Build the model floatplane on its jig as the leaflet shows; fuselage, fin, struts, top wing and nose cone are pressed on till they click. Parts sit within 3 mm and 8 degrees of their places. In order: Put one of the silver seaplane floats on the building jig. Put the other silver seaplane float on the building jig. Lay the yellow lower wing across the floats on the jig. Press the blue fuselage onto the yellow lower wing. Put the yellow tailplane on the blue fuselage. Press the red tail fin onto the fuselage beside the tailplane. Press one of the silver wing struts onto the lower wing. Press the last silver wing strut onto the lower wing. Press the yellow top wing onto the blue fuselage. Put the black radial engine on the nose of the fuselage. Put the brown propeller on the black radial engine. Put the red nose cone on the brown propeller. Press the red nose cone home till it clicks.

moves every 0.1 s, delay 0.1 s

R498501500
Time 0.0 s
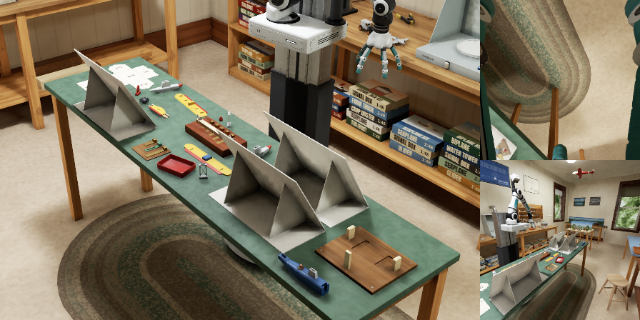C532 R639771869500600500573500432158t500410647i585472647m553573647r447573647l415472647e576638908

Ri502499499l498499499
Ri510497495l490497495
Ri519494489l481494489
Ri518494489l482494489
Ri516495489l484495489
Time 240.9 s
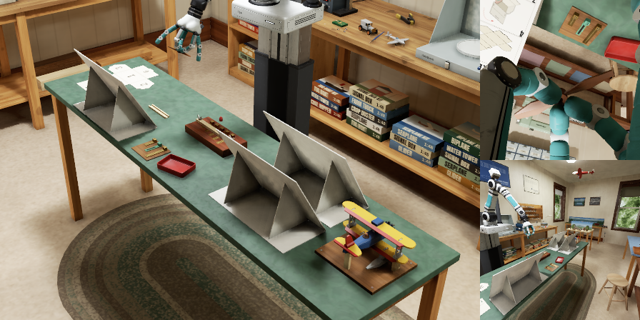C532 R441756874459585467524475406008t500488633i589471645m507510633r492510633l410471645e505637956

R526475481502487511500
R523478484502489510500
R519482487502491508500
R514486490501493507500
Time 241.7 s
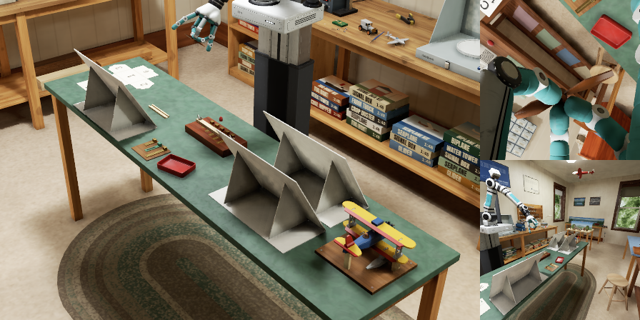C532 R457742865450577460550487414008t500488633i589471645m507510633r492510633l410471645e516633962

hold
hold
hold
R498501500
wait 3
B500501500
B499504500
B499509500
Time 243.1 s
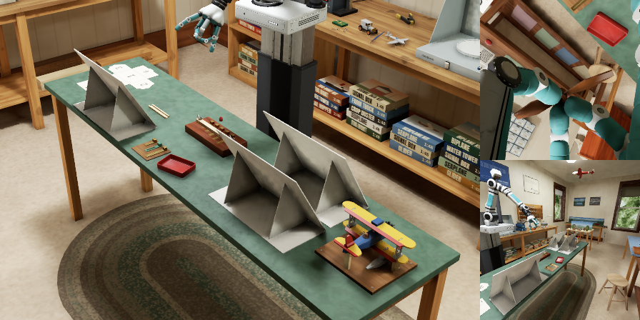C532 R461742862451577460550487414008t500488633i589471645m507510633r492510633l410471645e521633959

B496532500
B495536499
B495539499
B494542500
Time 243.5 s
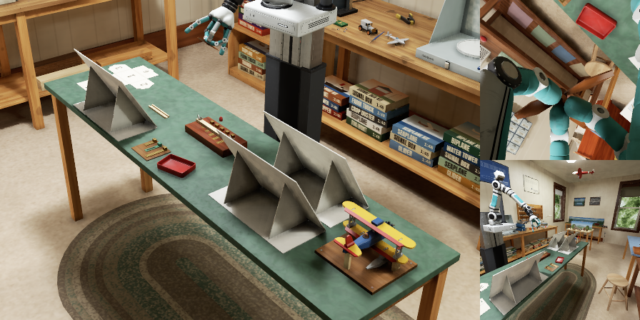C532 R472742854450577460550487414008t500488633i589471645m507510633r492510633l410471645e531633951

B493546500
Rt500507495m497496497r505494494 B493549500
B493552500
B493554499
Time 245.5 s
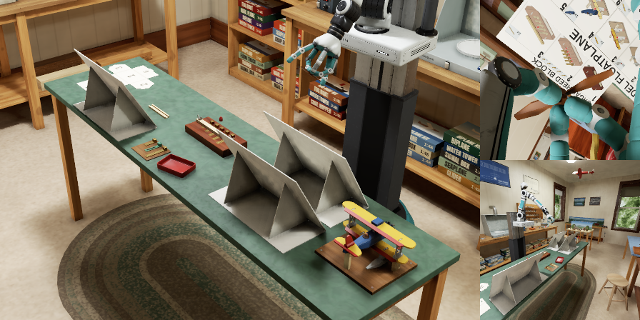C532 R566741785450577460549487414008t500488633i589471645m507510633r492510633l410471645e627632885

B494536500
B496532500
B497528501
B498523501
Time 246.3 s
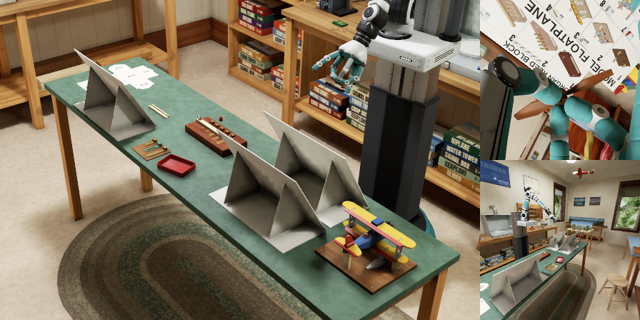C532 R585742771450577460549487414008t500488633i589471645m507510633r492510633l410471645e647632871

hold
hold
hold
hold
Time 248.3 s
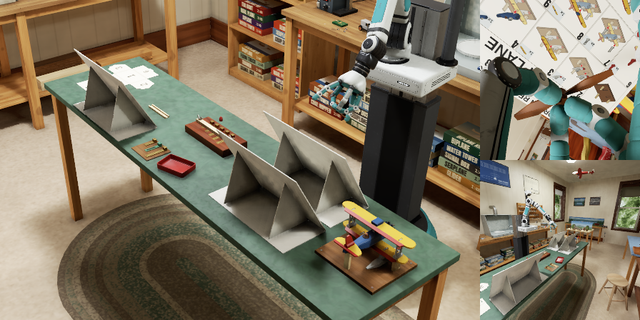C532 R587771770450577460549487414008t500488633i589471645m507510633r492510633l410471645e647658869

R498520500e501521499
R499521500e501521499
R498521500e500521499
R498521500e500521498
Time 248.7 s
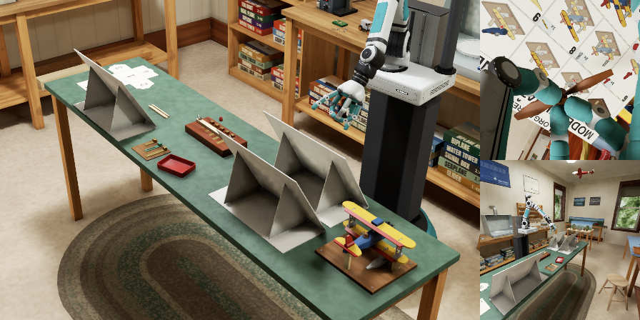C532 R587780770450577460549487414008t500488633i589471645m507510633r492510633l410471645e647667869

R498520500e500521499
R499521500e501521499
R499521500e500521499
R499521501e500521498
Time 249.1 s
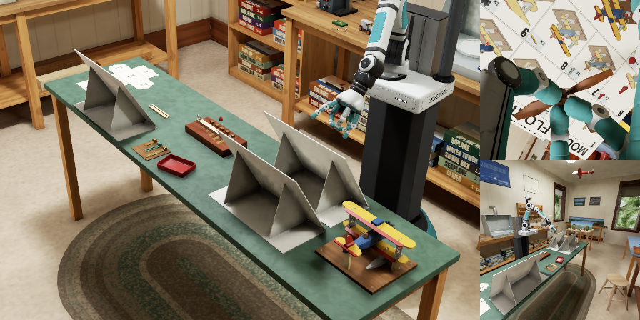C532 R587789770450577460549487414008t500488633i589471645m507510633r492510633l410471645e647676869

R498521501e500520498
R498520500e500520498
R498520500e500520498
R499520500e500520498
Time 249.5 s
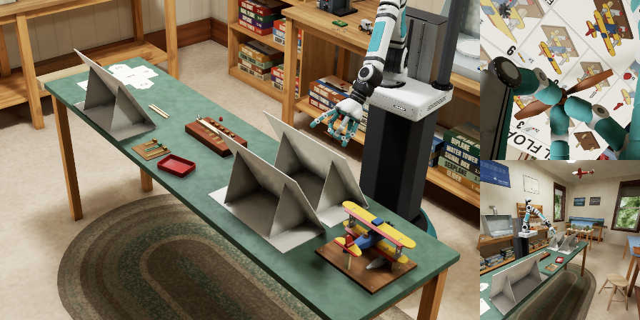C532 R587797770450577460549487414008t500488633i589471645m507510633r492510633l410471645e647685869

R499519500e501520499
R499519500e501521499
R498519500e501521500
R498517500e501521501
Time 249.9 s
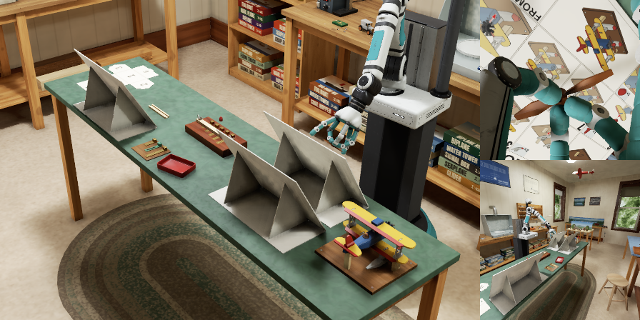C532 R587806770450577460549487414008t500488633i589471645m507510633r492510633l410471645e648694869

R498513500e501518501
R499509500e501511500
hold
hold
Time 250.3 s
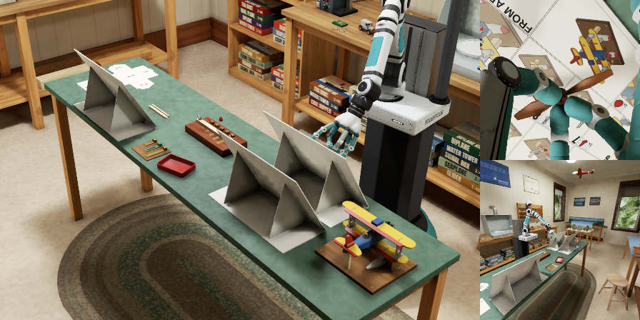C532 R587811770450577460549487414008t500488633i589471645m507510633r492510633l410471645e648701870

hold
hold
R507500490501496504500
R517498479503491509500
R526497469505487514500
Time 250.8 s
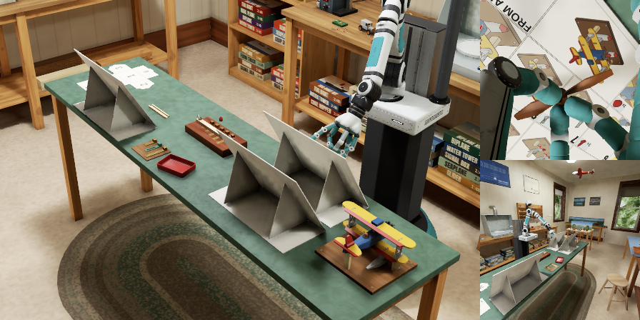C532 R588811768449576459551489415008t500488633i589471645m507510633r492510633l410471645e648701869

R530497462506485518500
R533499458507483521500
R533502456508482523500
R532505457509483524500
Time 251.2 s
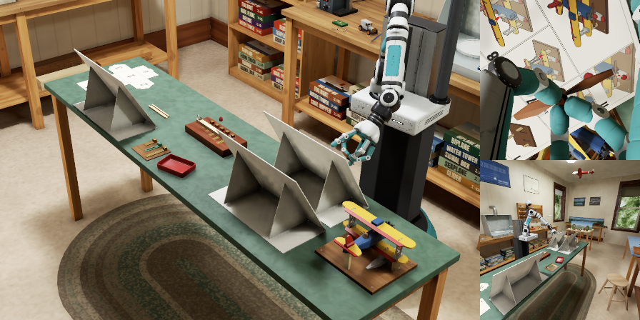C532 R601809753440566454569512428008t500488633i589471645m507510633r492510633l410471645e651704860

R531507459510484525500
R530509459511485525500
R530510459511486525500
R530512459511488526500
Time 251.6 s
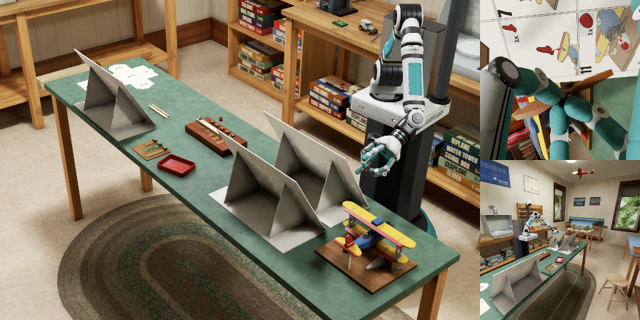C532 R615811734431549447572549451008t500488633i589471645m507510633r492510633l410471645e657712843

R529513459512489527500
R526515460513490527500
R522516461513491526500
R520518462513493526500
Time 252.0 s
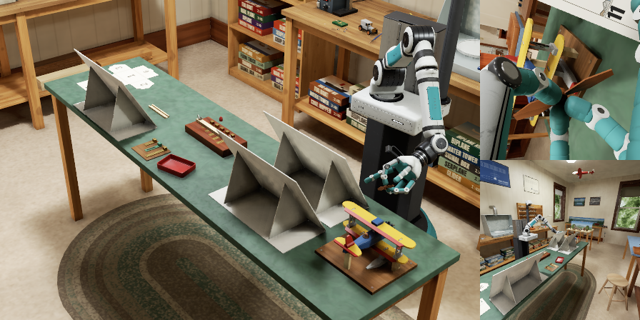C532 R627816716424531443552582475008t500488633i589471645m507510633r492510633l410471645e665727826

R518518464513495526500
R515517467512496524500
R512514471510497521500
R508512475509498518500
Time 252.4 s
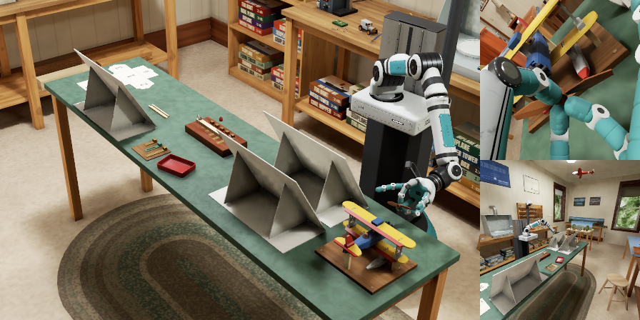C532 R636823699421512440518598496008t500488633i589471645m507510633r492510633l410471645e671748812

R504509479507498514500
R499505484504499509500
R493503488502499505500
R487501489
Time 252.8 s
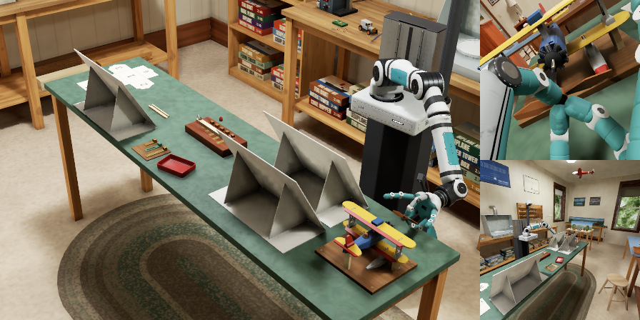C532 R638827690420501440497600507008t500488633i589471645m507510633r492510633l410471645e673763807

R485499489
R490499493500500500500
R496499498
hold
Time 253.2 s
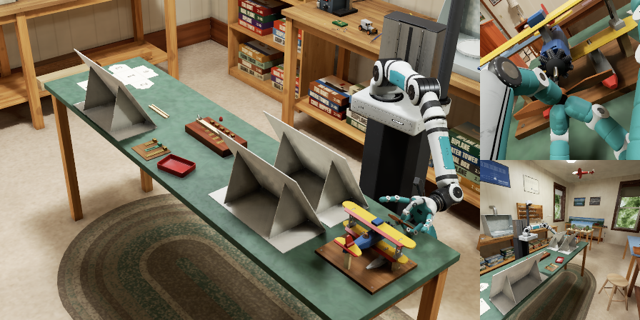C532 R634827685420500440495600508008t500488633i589471645m507510633r492510633l410471645e670767805

hold
R499500501
hold
R500499502
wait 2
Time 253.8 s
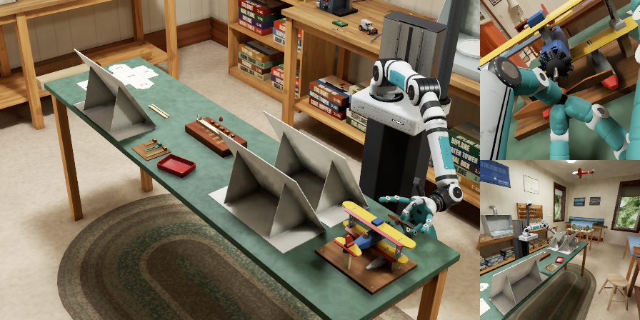C532 R634827685420500439495600508008t500488633i589471645m507510633r492510633l410471645e670767805

hold
R494499496501501501500
R489499491501502501500
R489499491
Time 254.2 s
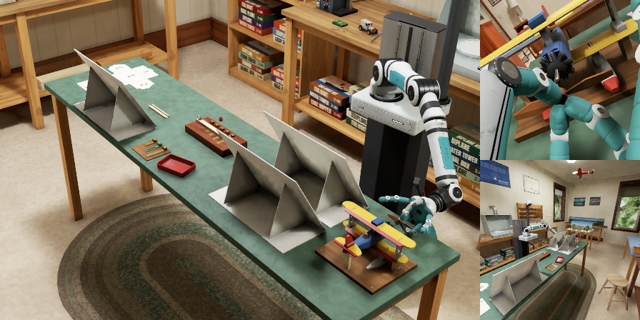C532 R632827684420500440494599508008t500488633i589471645m507510633r492510633l410471645e670767805

R493499494500501501500
R496499498
hold
hold
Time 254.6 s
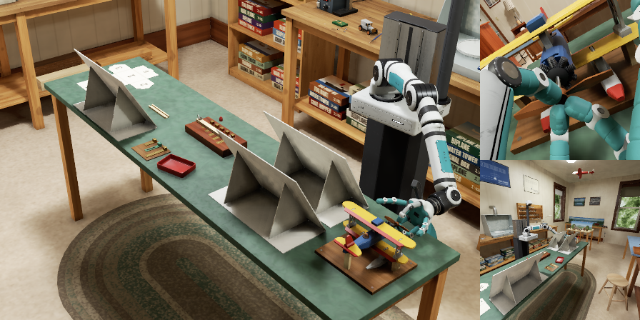C532 R630827681419499442493599509008t500488633i589471645m507510633r492510633l410471645e668772804

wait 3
R498500499501500500500
R496500497
R495500497
R495500498
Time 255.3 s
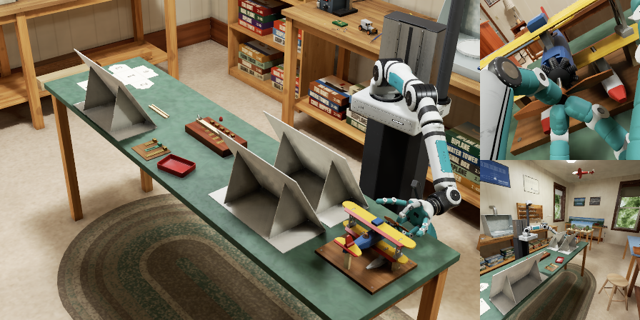C532 R629827681419500441493599510008t500488633i589471645m507510633r492510633l410471645e668773804

R494500498
R494499497
R493499497
R499501502
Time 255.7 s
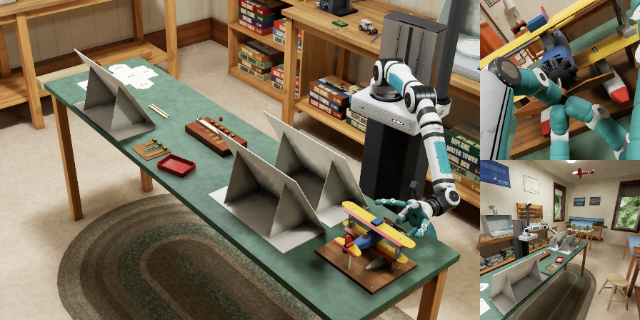C532 R628826679419500441493599510008t500489632i589471645m507510633r492510633l410471645e667774804

hold
hold
hold
hold
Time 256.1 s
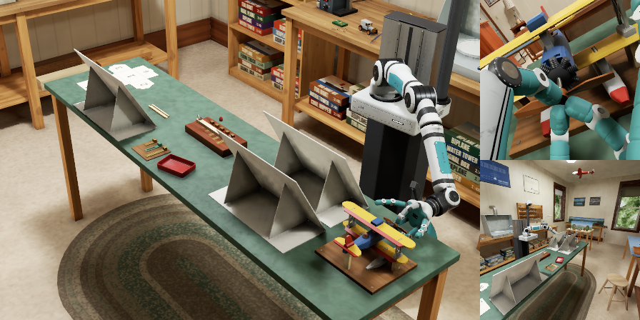C532 R628827680419500441493599510008t500489632i589471645m507510633r492510633l410471645e668774804

hold
R500499503
R502499504
hold
R500500502
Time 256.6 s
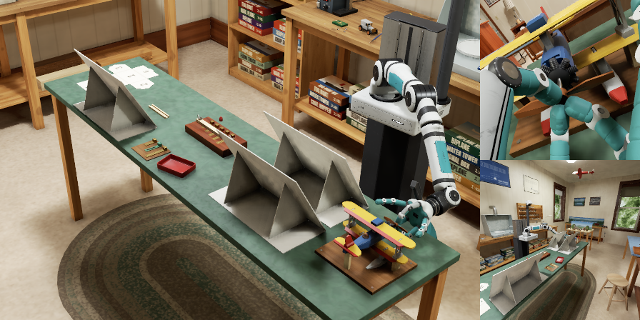C532 R629827680419500441493599510008t500489633i589471645m507510633r492510633l410471645e668773804

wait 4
R500499501
hold
hold
hold
R499499502501500501500
R498499502502500501500
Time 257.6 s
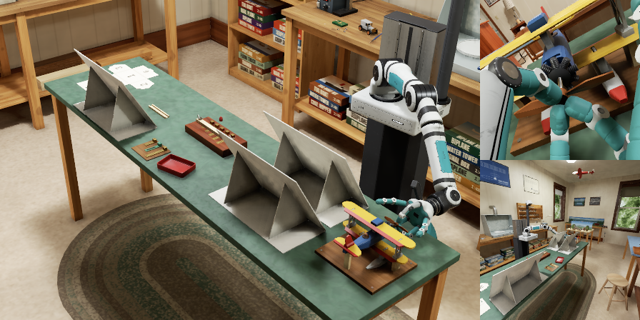C532 R629827681419500441493599510008t500489633i589471645m507510633r492510633l410471645e668773804

R497499501502500501500
R497499500502500501500
R496500499t500506496m497495496r506494494
R495500499
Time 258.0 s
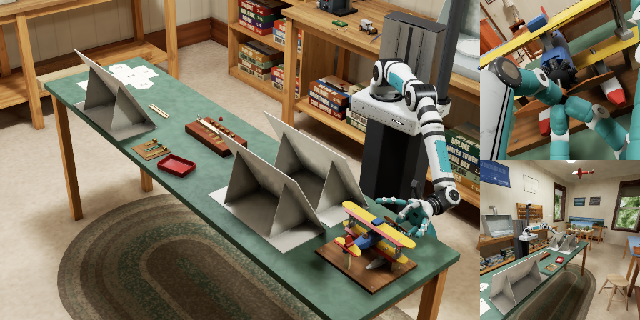C532 R629826681419500441491599513008t500489633i589471645m507510633r492510633l410471645e668772804

R495500498
R495499498
R495499498
R495499498
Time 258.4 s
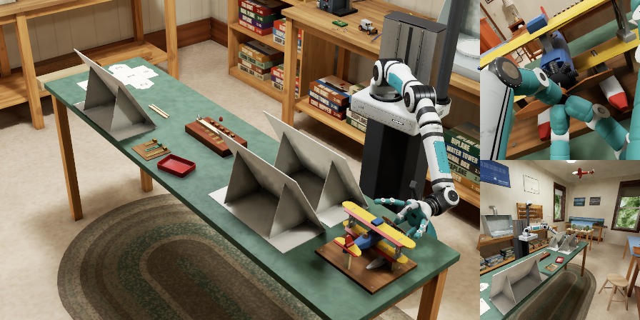C532 R627826679419500441491599513008t500489633i589471645m508510633r493510633l410471645e667774804

R495499498
R495499498
R496500499
R498500500
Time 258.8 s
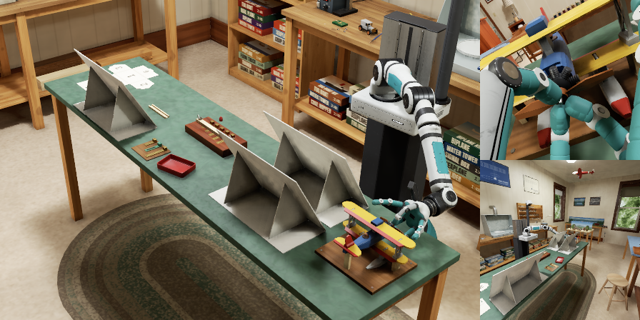C532 R625826678419500441491599513008t500489633i589471645m508510633r493510633l410471645e666775803

hold
hold
Rt500503498m498497498r503497497
Rt500501500m500499500r500499500
Rt500499500m500501500r500501500
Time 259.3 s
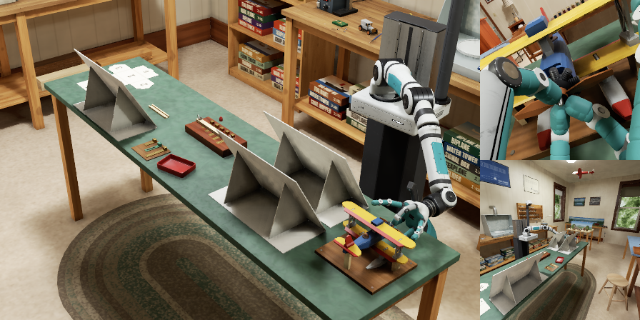C532 R625826678419500441491599513008t500489633i589471645m508510633r493510633l410471645e666776803

Rm501501500r499501500
Rt500498500m501502500r499502500
Rt500496500i510497495m502503500r498503500l490497495
Rt500493499i515495491m503506499r496505499l487496492
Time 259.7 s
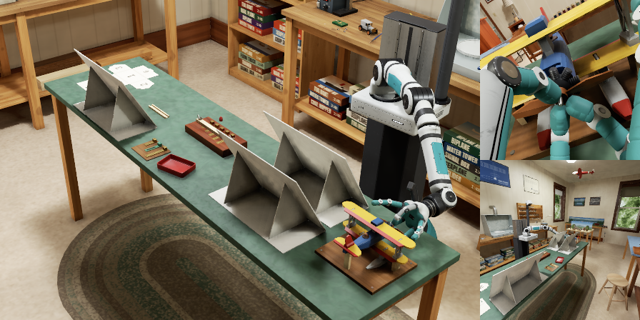C532 R625826678419500441491599513010t500487633i589471645m508511633r492511633l410471645e666776803

Rt500491499i515495491m505507499r495507499l487496492
Ri512496491m504505500l490497492
Ri509497492m502503500l489497491
Ri504498496l492497493
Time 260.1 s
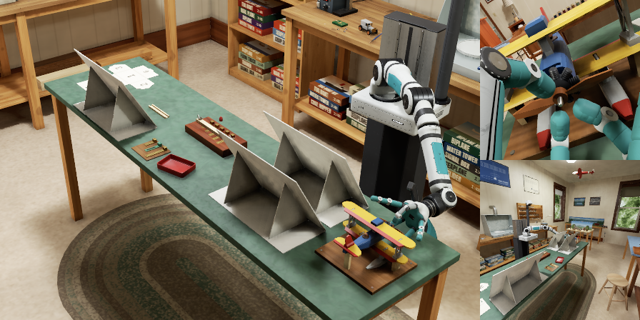C532 R625826678419500441491599513026t500479632i607466635m513517632r488517632l396466637e666776803

Ri505498495l494498495
R503500505
R510500510
R516499514
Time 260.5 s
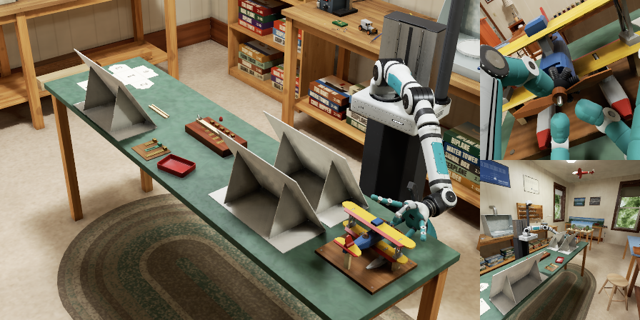C532 R625827678419500441491599513029t500477632i608465634m513518632r487518632l388464630e666775803

R516499514
R510499515500500498500
R501496517499500495500
R493492522497501490500
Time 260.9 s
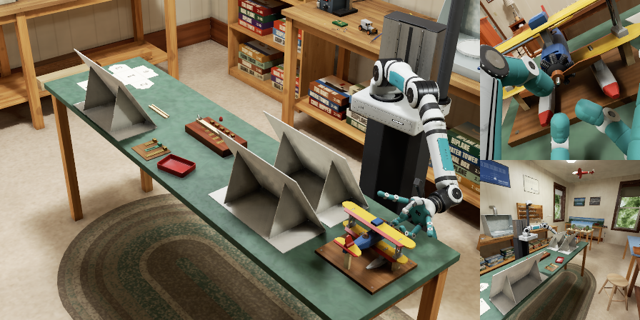C532 R632827684419501441492599513029t500477632i608465634m513518632r487518632l387463629e669768805

R487489527496501486500
R483487531496501484500
R481487534496502482500
R480487534496504481500
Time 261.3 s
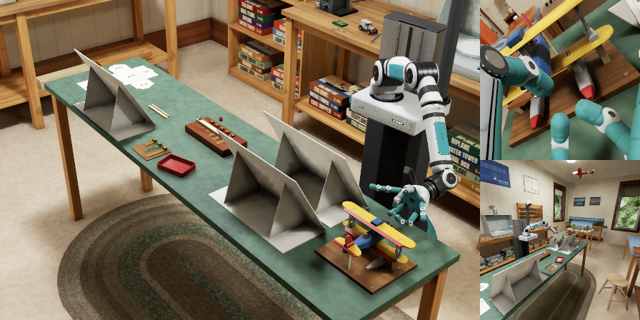C532 R627823695420513441510599508029t500477632i608465634m513518632r487518632l387463629e667750811

R479486534496504481500
R479486533496505482500
R478486533496506482500
R478486533497506482500
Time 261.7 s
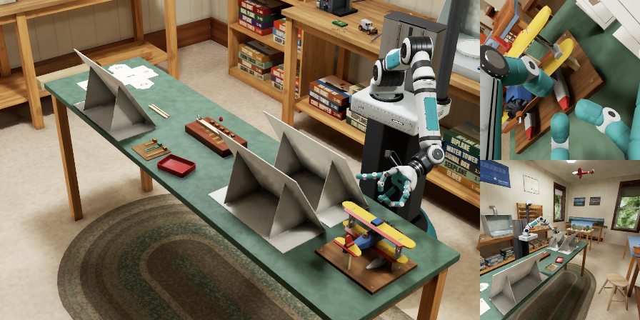C532 R619817710423531444537593500029t500477632i608465634m513518632r487518632l387463629e661731822

R477486535497506482500
R477487536497507482500i505499496
R476488538497508482500
R475488540498508482500i503499498
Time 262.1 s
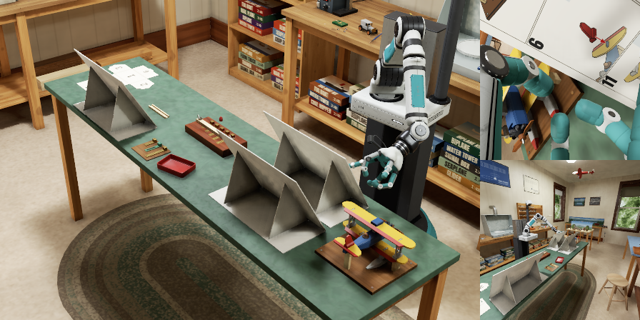C532 R610812725429548449560579491029t500477632i609465633m513518632r487518632l387463629e655717836

R474488542498508483500i503499497
R474489545498509484500
R473491547499510484500
R473492548499509485500
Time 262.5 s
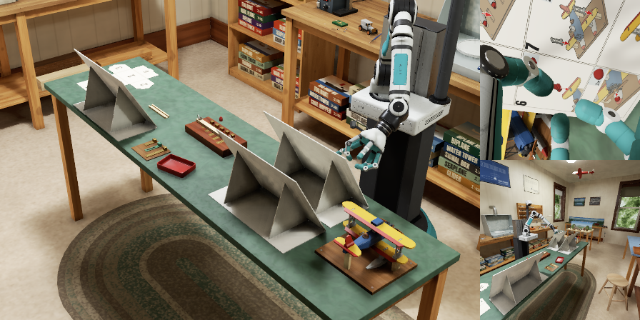C532 R600807744437563454576561479029t500477632i612464630m513518632r487519632l387463629e651707853

R473494549500509486500
R474496550500508488500
R474497550500508489500
R473498549501508490500
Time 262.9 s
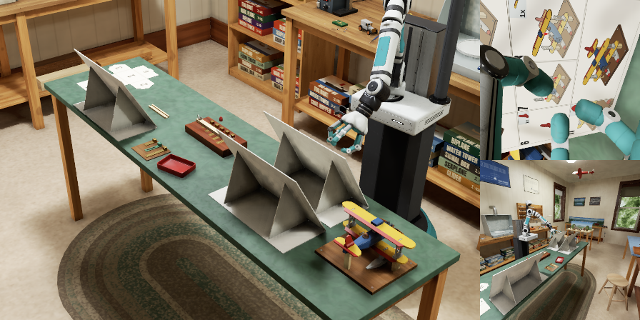C532 R589805765446574461584544468029t500477632i613464629m513518632r487519632l387463629e649701870

R471500548501507490500
R470502547501508490500
R468502546501508490500
R467503546501508490500
